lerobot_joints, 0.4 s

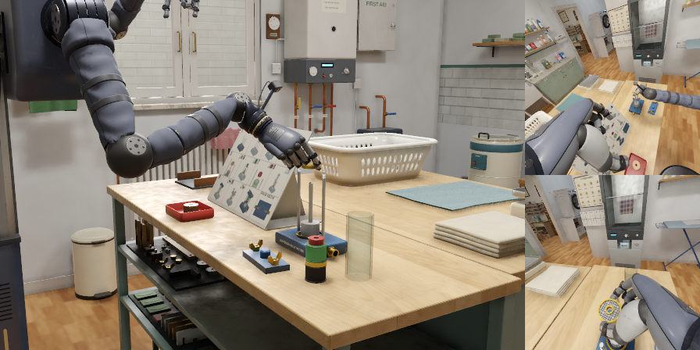R joints 2 32 -1 110 -14 -84 117, 523 -467 212, 66 -7 -75, -11 -99 0, 26, tips 15 18 124, 16 72 125, 7 45 62, -10 42 56, -22 42 51. L joints 95 28 -53 104 100 -85 40, 425 -7 592, -26 -23 -94, -67 75 0, 47, tips 15 -4 125, 15 -89 126, 6 -43 74, -10 -40 66, -21 -39 59. Torso joints 924. Camera -324 -1482 436, 56 81 -19, 82 -57 0
{"right_j1.pos": 1.9, "right_j2.pos": 31.8, "right_j3.pos": -0.9, "right_j4.pos": 110.5, "right_j5.pos": -14.0, "right_j6.pos": -83.8, "right_j7.pos": 117.4, "right_grip.pos": 27, "right_thumb_x.pos": 15.1, "right_thumb_y.pos": 18.1, "right_thumb_z.pos": 124.0, "right_index_x.pos": 15.8, "right_index_y.pos": 72.3, "right_index_z.pos": 125.1, "right_middle_x.pos": 6.6, "right_middle_y.pos": 45.1, "right_middle_z.pos": 62.4, "right_ring_x.pos": -9.7, "right_ring_y.pos": 42.2, "right_ring_z.pos": 56.1, "right_little_x.pos": -22.0, "right_little_y.pos": 42.1, "right_little_z.pos": 50.9, "left_j1.pos": 94.9, "left_j2.pos": 28.3, "left_j3.pos": -53.0, "left_j4.pos": 104.3, "left_j5.pos": 99.9, "left_j6.pos": -85.3, "left_j7.pos": 39.6, "left_grip.pos": 49, "left_thumb_x.pos": 15.3, "left_thumb_y.pos": -3.9, "left_thumb_z.pos": 124.6, "left_index_x.pos": 14.9, "left_index_y.pos": -89.0, "left_index_z.pos": 125.6, "left_middle_x.pos": 6.2, "left_middle_y.pos": -43.3, "left_middle_z.pos": 74.4, "left_ring_x.pos": -9.6, "left_ring_y.pos": -39.9, "left_ring_z.pos": 66.2, "left_little_x.pos": -21.1, "left_little_y.pos": -39.1, "left_little_z.pos": 59.5, "t1.pos": 923.8}

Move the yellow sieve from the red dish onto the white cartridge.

{"right_j1.pos": 1.2, "right_j2.pos": 30.0, "right_j3.pos": -1.7, "right_j4.pos": 106.6, "right_j5.pos": -16.9, "right_j6.pos": -80.7, "right_j7.pos": 119.7, "right_grip.pos": 11, "right_thumb_x.pos": 16.1, "right_thumb_y.pos": 33.5, "right_thumb_z.pos": 121.3, "right_index_x.pos": 17.2, "right_index_y.pos": 58.2, "right_index_z.pos": 122.0, "right_middle_x.pos": 6.6, "right_middle_y.pos": 44.3, "right_middle_z.pos": 62.9, "right_ring_x.pos": -9.9, "right_ring_y.pos": 41.6, "right_ring_z.pos": 56.8, "right_little_x.pos": -21.4, "right_little_y.pos": 41.3, "right_little_z.pos": 51.5, "left_j1.pos": 94.9, "left_j2.pos": 28.3, "left_j3.pos": -53.1, "left_j4.pos": 104.3, "left_j5.pos": 99.9, "left_j6.pos": -85.3, "left_j7.pos": 39.5, "left_grip.pos": 49, "left_thumb_x.pos": 15.2, "left_thumb_y.pos": -4.0, "left_thumb_z.pos": 124.6, "left_index_x.pos": 14.9, "left_index_y.pos": -88.4, "left_index_z.pos": 125.6, "left_middle_x.pos": 6.2, "left_middle_y.pos": -43.0, "left_middle_z.pos": 74.2, "left_ring_x.pos": -9.6, "left_ring_y.pos": -40.8, "left_ring_z.pos": 65.9, "left_little_x.pos": -20.9, "left_little_y.pos": -39.9, "left_little_z.pos": 59.1, "t1.pos": 923.9}
